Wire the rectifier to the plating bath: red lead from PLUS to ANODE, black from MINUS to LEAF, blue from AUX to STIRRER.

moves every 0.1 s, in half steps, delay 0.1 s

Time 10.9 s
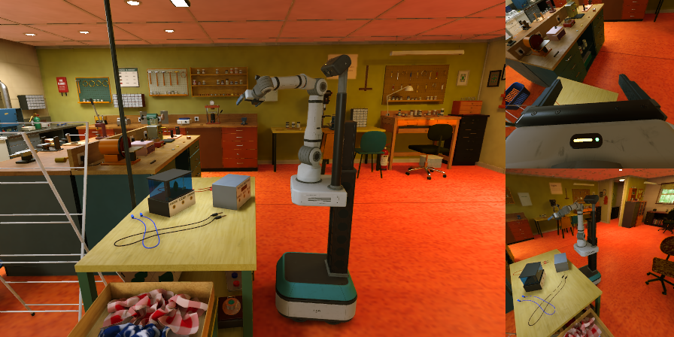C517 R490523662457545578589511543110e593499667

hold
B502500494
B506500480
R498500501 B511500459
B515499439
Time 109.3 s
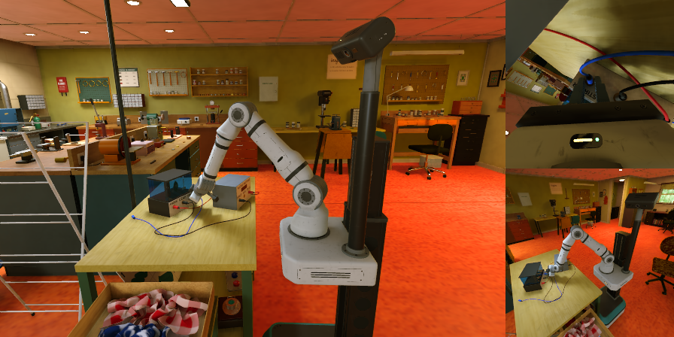C517 R418639589455557569463558427023e490528527

hold
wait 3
R501496497
R502494495
R502490490
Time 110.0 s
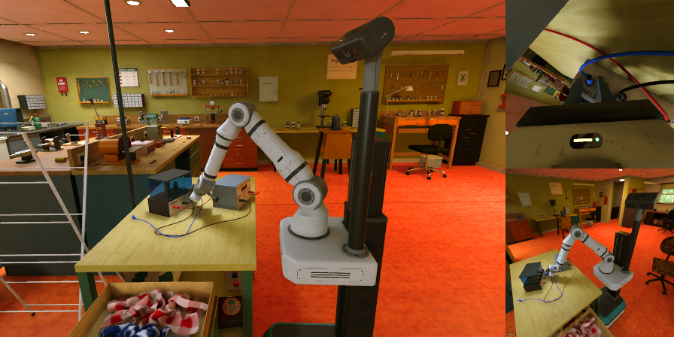C517 R418639589455557569463558427028e490528527

R500486487
R498480477
R497474464
R491472447498502501500
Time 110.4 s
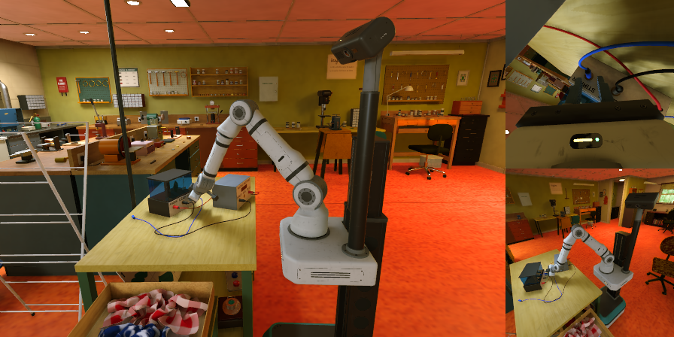C517 R418636585455557569463558427028e491526525

R485470434
R479470420
R474470409498500501500
R469470400496502502500
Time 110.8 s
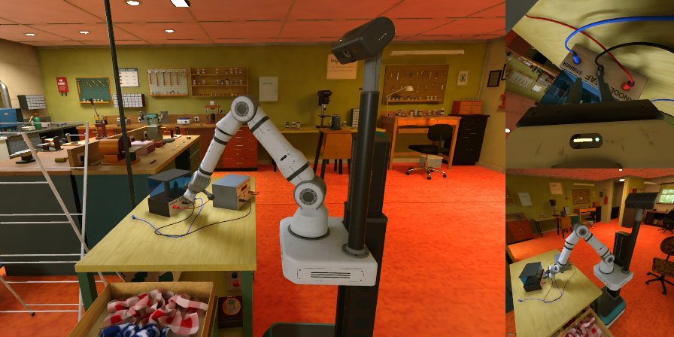C517 R415630571455557568462557427028e493522517

R468470396
R464472398496504502500
R459476406495504504500
R452482423492506506500
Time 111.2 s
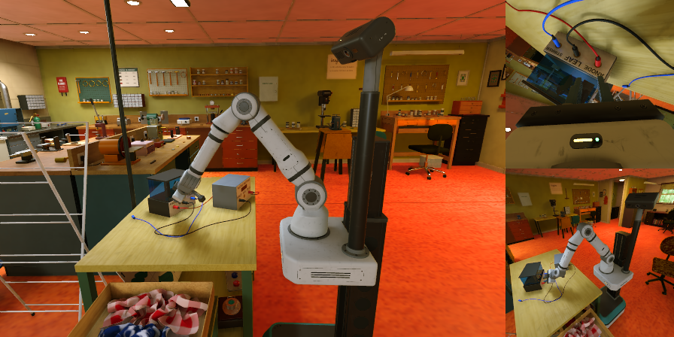C517 R409625551456559568460555427028e493519505

R443488443490510507500
R432494467484514509500
R423502489481518511500
R415508512478520514500
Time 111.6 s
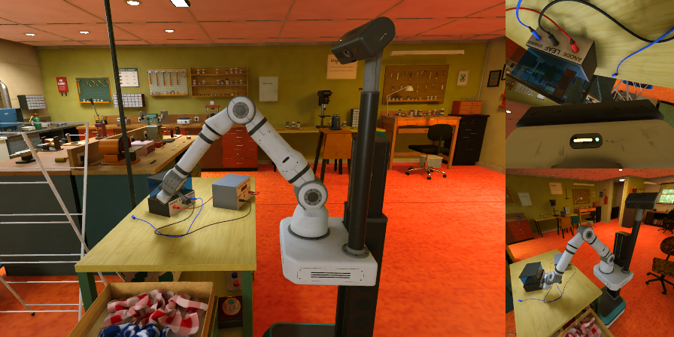C517 R397623541458562566451546426028e489522499

R409512526478522519500
R405514533477524522500
R404514535477526522500
R404514535478524523500
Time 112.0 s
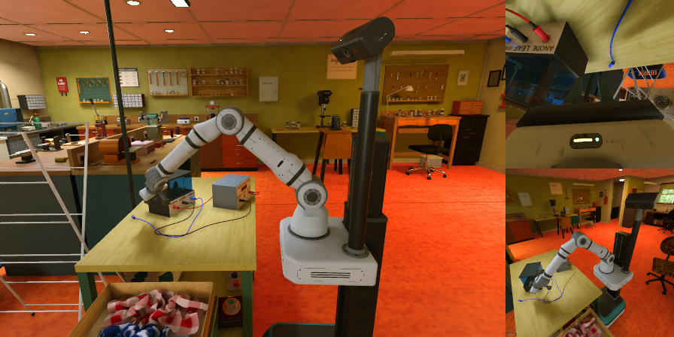C517 R378625546460567563435528429028e479532502

R408516535480524523500
R419518530483520521500
R431520527487518519500
R446520520491514515500
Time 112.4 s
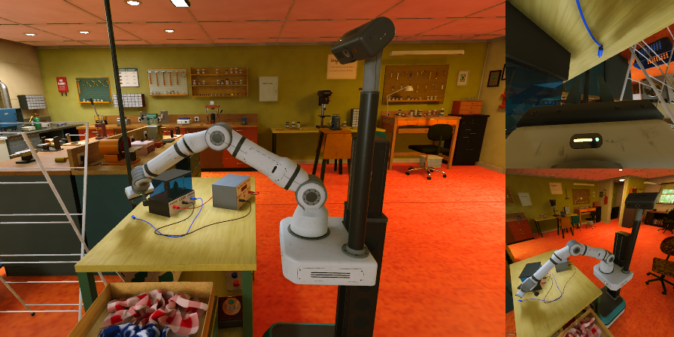C517 R361629552460570560422508438028e468547506

R460518514492510512500
R476514509
R489510505498502505500
R496504502
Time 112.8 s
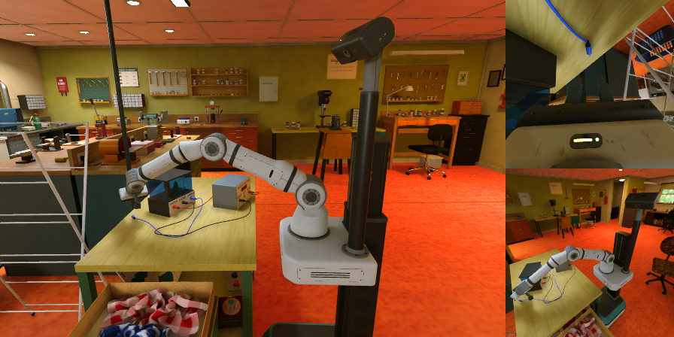C517 R353632555459570559418500443028e463557508

hold
hold
hold
R500506500
R500514500
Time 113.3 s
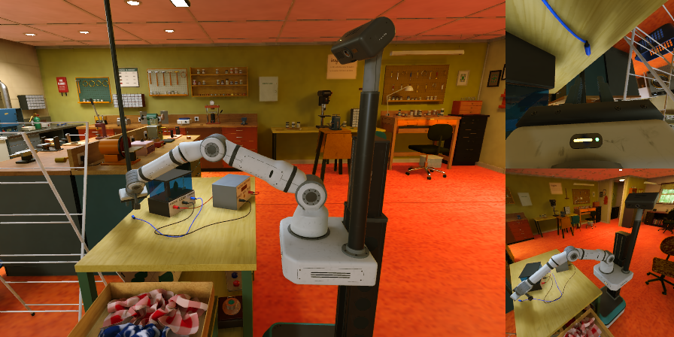C517 R353633555459569559417499444028e463558508

R501528502
R503538501499498498500
R503546501
R500544500
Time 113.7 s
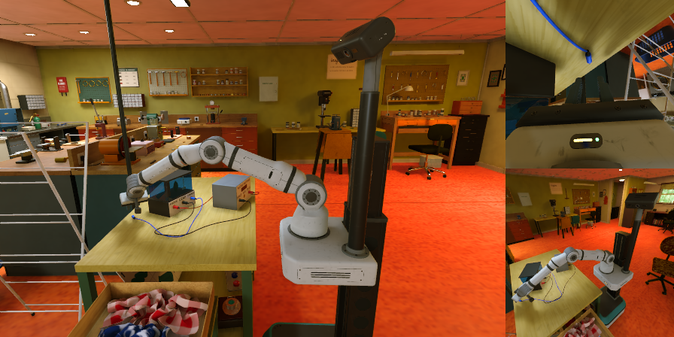C517 R353639555459570559418500443028e462560509

R500540500500498500500
R500532500
R502526499
R502522499
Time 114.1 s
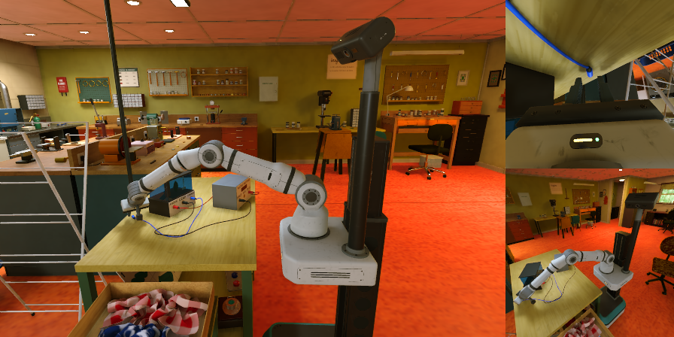C517 R353646555458570558418500442028e460564509

R500516500
R500508500
hold
hold
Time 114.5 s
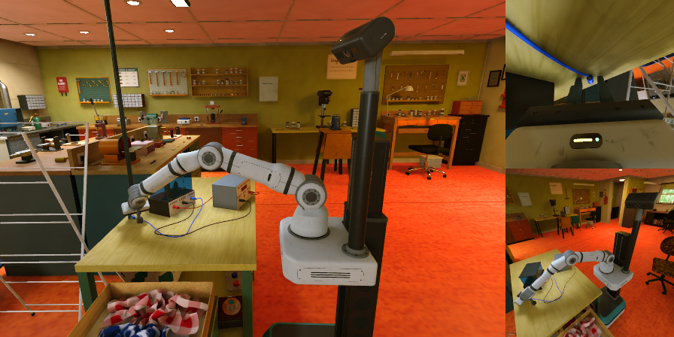C517 R353649555458570558418500442028e459566509

R500500500500500500471
hold
hold
hold
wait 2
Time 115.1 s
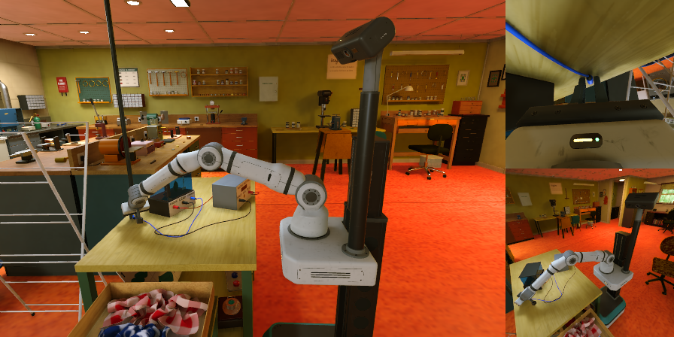C517 R353649555458570558418500442011e459566509

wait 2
R502494499
R502488499
R504478498
R508470498
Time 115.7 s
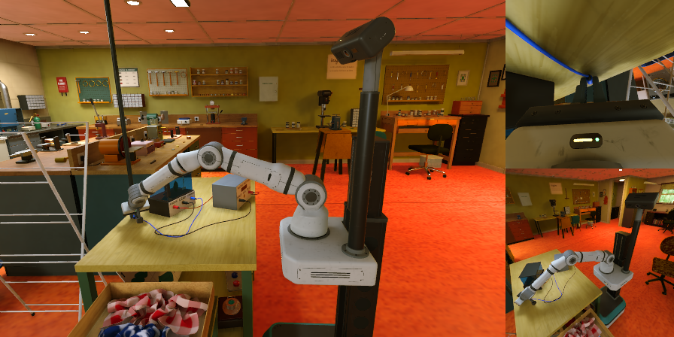C517 R353648555458570558418500442010e459566509

R521460493499500498500
R536456488498500496500
R553452480497500497500
R568454476494498496500
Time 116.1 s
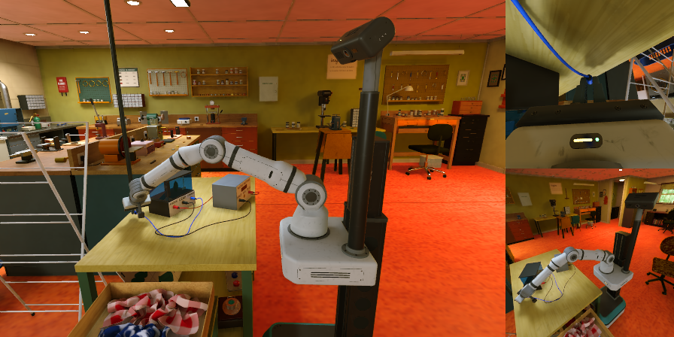C517 R357642553459570558419500442010e463558508

R585458470493498494500
R599462466492498493500
R605468465492498493500
R609470468490496493500
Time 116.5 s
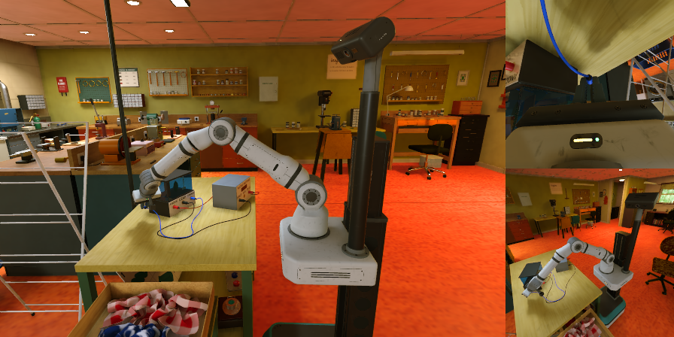C517 R373633548460574555419500441010e473539506

R610474476490494492500
R612478484487494491500
R614484494486492489500
R614488505485490487500
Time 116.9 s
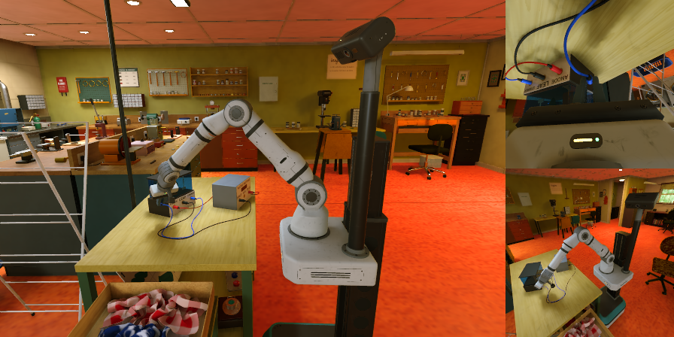C517 R395628543462579548422500438010e488523505

R616490513485486487500
R617494519484484485500
R617496521486484484500
R616496522486486484500
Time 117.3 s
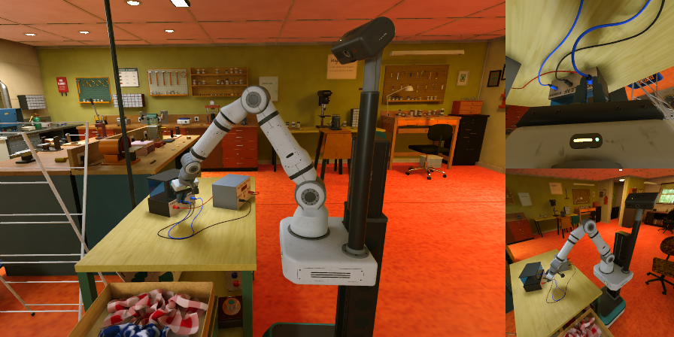C517 R418626544465586536428500431010e504512508

R616496522486486484500
R616496524486484484500
R615496525488482483500
R615496525491482484500
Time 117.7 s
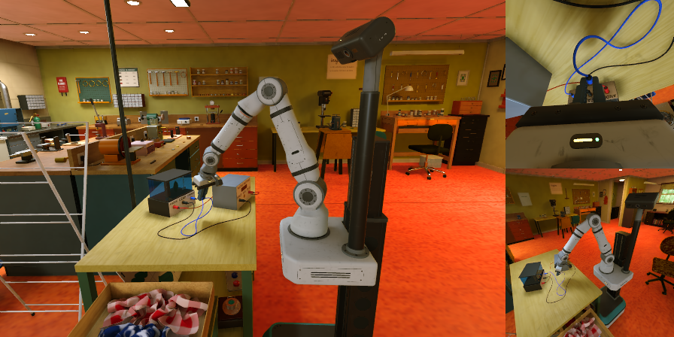C517 R441625549471593524435500424010e519506510

R613496525493480490500
R614496527497478493500
R613496530499476498500
R609496532503474501500
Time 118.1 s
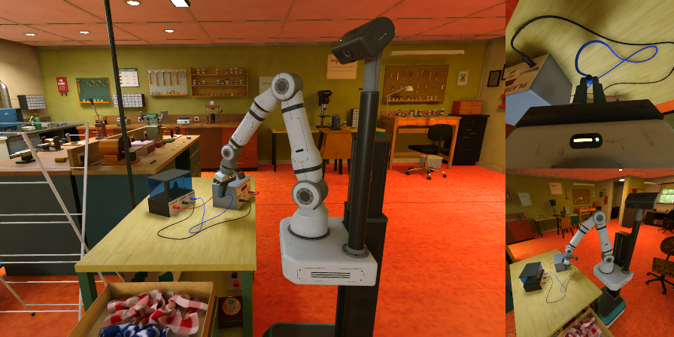C517 R463625554475595516446500416010e533502510

R600498536505474506500
R589502541507476510500
R574508547506482513500
R564512552507486516500
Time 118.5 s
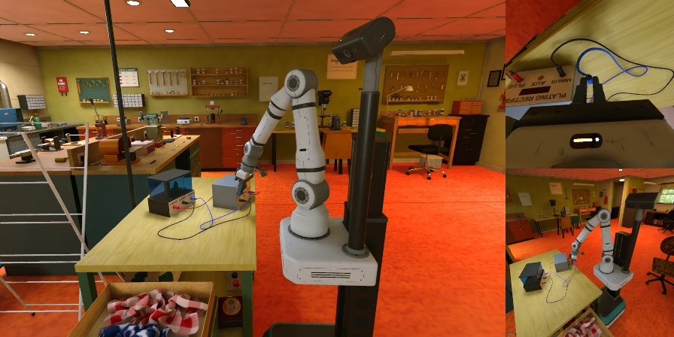C517 R483624560468594513461500408010e544500507

R548518562509492520500
R535522567510496522500
R524524571508498523500
R516526568509500524500
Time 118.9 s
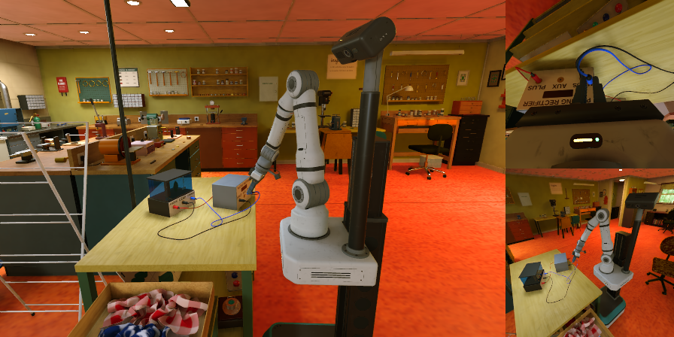C517 R494627572455588515467500406011e545501514

R509530564511502524500
R507532558510504522500
R503534549508504518500
R501532541507502516500
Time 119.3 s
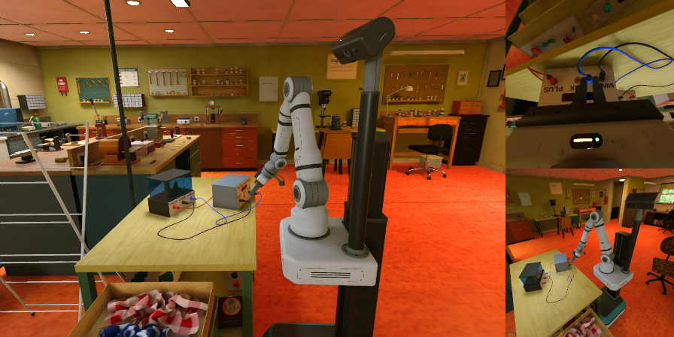C517 R496633585442579521466500406011e543506530

R498528529506502513500
R497522521505502511500
R497516512
R497512508502500504500
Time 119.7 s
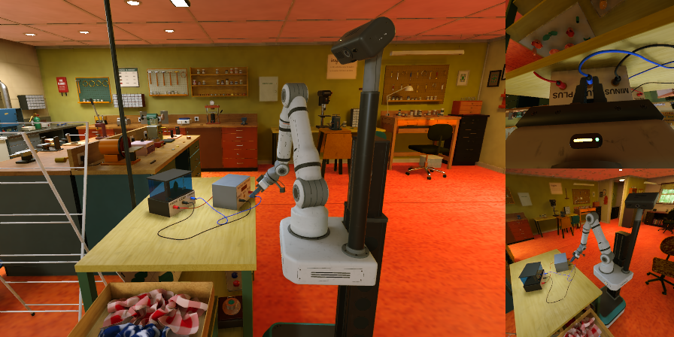C517 R496639591435572525464500407011e542511543

R498506505
R501502502501500502500
hold
hold
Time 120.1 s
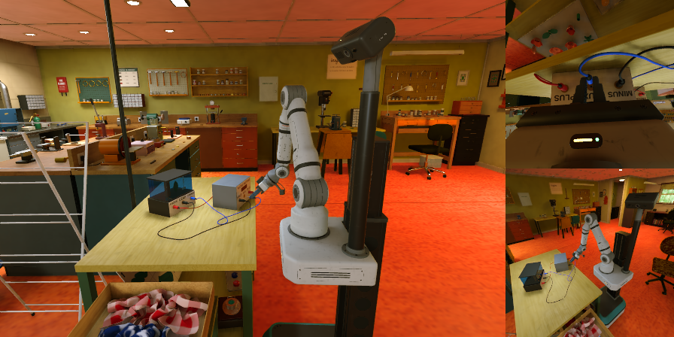C517 R496641593434570526464501407011e542513546

R499500498
R497500499
R494498501
R490496502
R490496502
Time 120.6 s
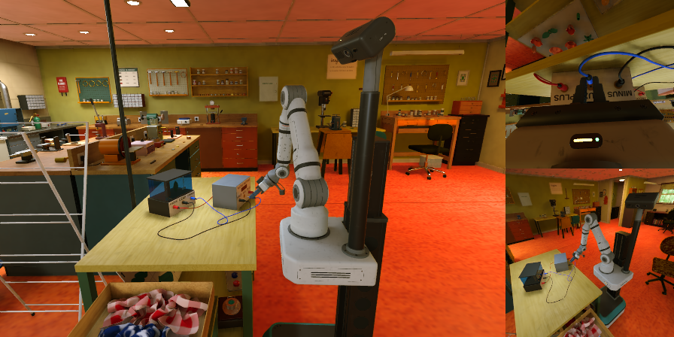C517 R495640593433570526464501407011e542513546

R491496504498498501500
R491498504
R491498504
R490498502
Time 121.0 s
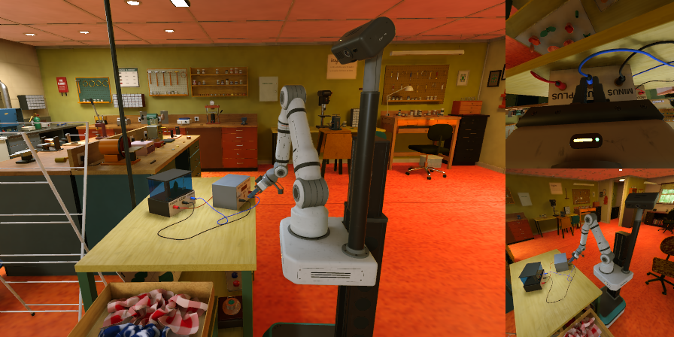C517 R493640593433570525465500406011e541513546

R490498502
R491500504
R491500504
R489500505
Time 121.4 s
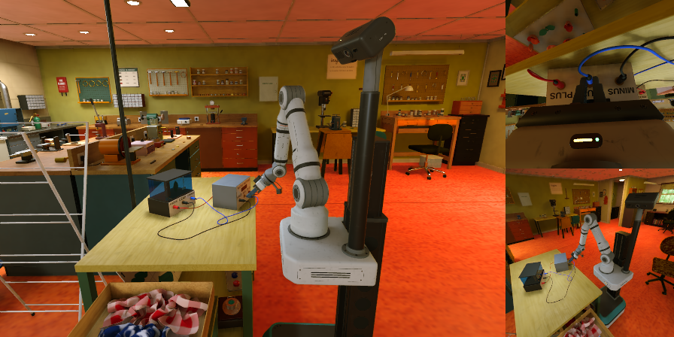C517 R492640594433570525465500406011e540513546

R490500502
R492500502
hold
hold
